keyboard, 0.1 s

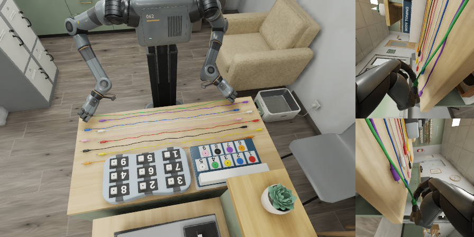R -504 908 586, -73 65 -20, 6 -24 -97, 0, tips 16 34 107, 25 57 109, 6 44 67, -13 40 59. L 364 904 737, 74 67 4, -27 24 93, 1, tips 17 -33 107, 25 -56 109, 6 -44 66, -13 -41 58. Base. Camera 945, 2 84 54, 100 -3 0

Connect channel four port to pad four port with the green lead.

R> d7 r20 s10 k1 e2 l3 x1 middle 0 0 -1 L> a6 r21 s15 k2 q1 j4 x1 middle 0 -1 0 ring 0 -1 -2
